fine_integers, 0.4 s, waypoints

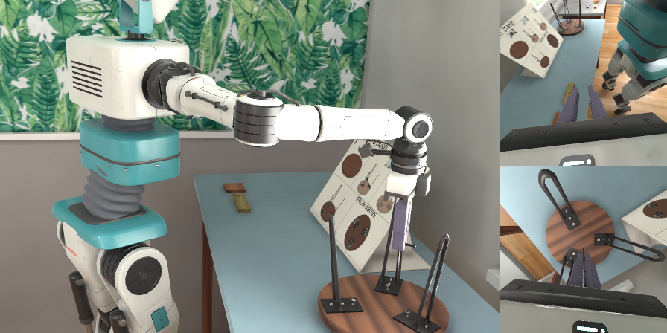R 305 -670 179, 9 5 -99, 93 36 10, 4. L 386 204 288, -13 -70 -71, -98 18 0, 24. Base. Camera -637 -1308 666, 61 74 -29, 77 -63 3
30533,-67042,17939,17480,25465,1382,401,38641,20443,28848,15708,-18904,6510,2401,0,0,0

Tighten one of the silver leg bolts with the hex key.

30026,-71255,14732,19479,24607,25,34,38649,20436,28840,15705,-18904,6500,2401,7,5,2
